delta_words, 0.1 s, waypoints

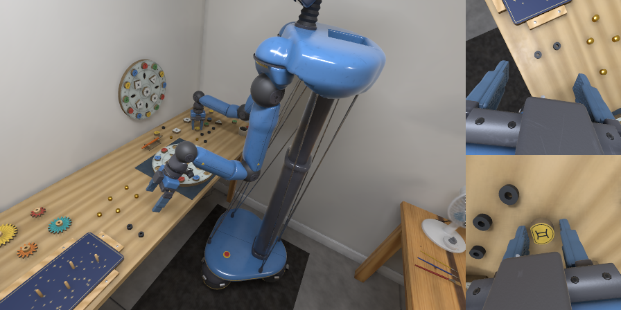R -114 861 1374, 0 100 0, -99 0 -17, 45. L -188 693 586, -47 85 -24, -45 0 89, 94. Base. Camera 880, 9 61 79, 99 -15 0

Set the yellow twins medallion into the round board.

R right 0 close 29 L right 0 tipaway 0 B500501500
